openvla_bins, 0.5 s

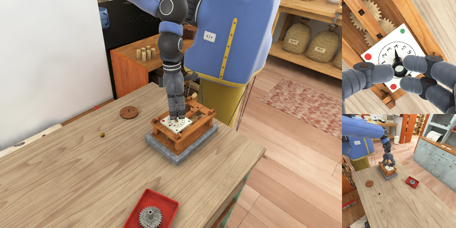R 19 -2 817, 8 80 60, 12 59 -80, 9, tips 0 -18 159, 15 14 162, -15 12 161. Base. Camera 687, 4 -76 -65

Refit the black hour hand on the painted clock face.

127 139 138 108 145 109 0 128 128 128 128 128 128 128 128 128 128 128 128
